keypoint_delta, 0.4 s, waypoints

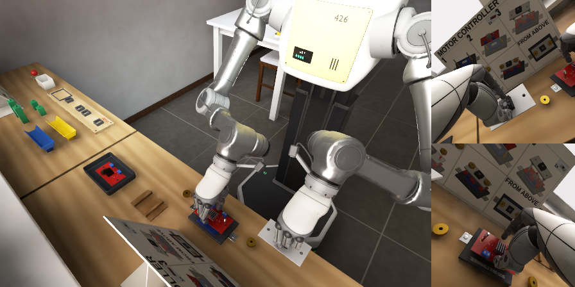R -10 641 403, -1 100 -3, -67 -3 -75, 24, tips 14 22 134, 16 79 135, 6 47 79, -11 44 70. L 158 561 288, 0 100 0, 65 0 76, 14, tips 15 -29 134, 16 -69 136, 7 -49 67, -11 -47 61. Base. Camera 690, 0 68 74, 100 0 0

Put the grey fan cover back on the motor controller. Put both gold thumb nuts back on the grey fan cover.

R491448509498499496504499503t500500500i500500499m500500501r500499502 L483500512491500489509500510t494478493i504522492m500500501r500500500 B500500500
